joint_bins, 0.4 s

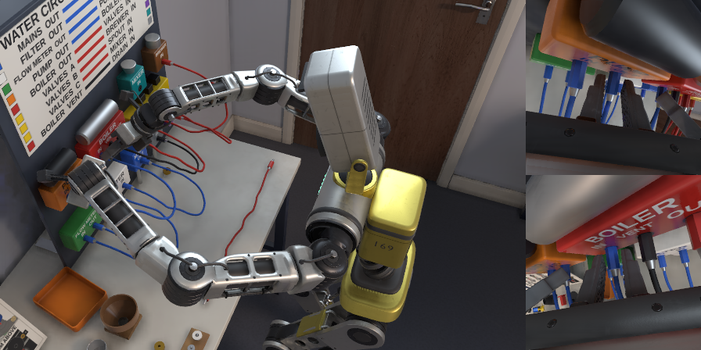R joints 109 -2 -92 53 -95 56 -110, 639 109 288, 63 39 -67, 1 -87 -49, 21. L joints 111 41 -95 64 -68 65 -148, 640 218 289, 51 -42 -75, 1 -87 49, 21. Torso joints 348. Base. Camera -33 853 1265, 22 -63 -75, -94 -35 2

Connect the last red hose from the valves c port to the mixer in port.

139 139 130 148 129 139 142 48 138 139 129 143 127 136 137 48 128 128 128 128
